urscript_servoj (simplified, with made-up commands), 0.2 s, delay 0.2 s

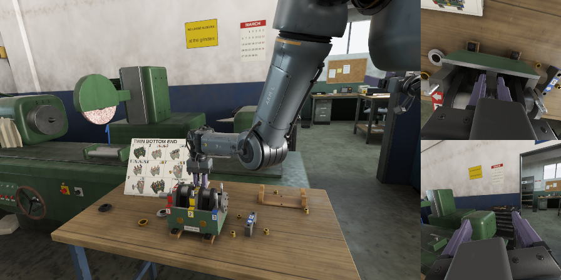R joints 20 54 -64 125 55 -19 23, 535 -207 1333, 97 16 19, 14 -98 10, 80. L joints 14 9 30 70 -8 -86 -39, 456 497 939, 0 1 -100, -26 -97 -1, 22. Torso joints 676. Base. Camera -355 419 1370, 96 3 -28, 2 -100 -5
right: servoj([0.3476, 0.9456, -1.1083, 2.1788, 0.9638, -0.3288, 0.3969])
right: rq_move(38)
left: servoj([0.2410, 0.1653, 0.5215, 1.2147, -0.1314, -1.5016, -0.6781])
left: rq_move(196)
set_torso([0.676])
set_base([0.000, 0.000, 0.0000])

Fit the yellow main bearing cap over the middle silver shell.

left: servoj([0.2410, 0.1653, 0.5211, 1.2119, -0.1310, -1.4986, -0.6776])
left: rq_move(163)
